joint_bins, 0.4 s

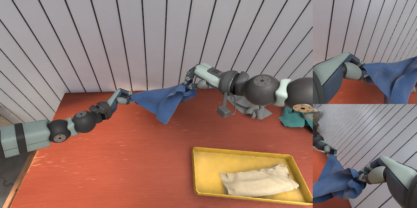R joints 111 71 87 131 30 9 -64, 484 -121 1202, 38 44 -82, 66 49 57, 0, tips 12 31 106, 18 44 106, 2 42 106, -10 39 102. L joints 95 56 60 119 -18 18 -26, 523 50 1102, 14 -94 -31, -98 -10 -15, 0, tips 11 -34 105, 18 -40 105, 4 -39 104, -10 -38 102. Torso joints 801. Base. Head -3 50. Camera 131 -4 1530, 64 -3 -77, -5 -100 0

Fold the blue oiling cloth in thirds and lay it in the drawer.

112 130 117 122 112 120 146 0 128 128 128 128 128 128 128 128 128 128 128 128 168 144 132 149 167 134 136 0 128 128 128 128 128 128 128 128 128 128 128 128 128 128 128 128 128 128
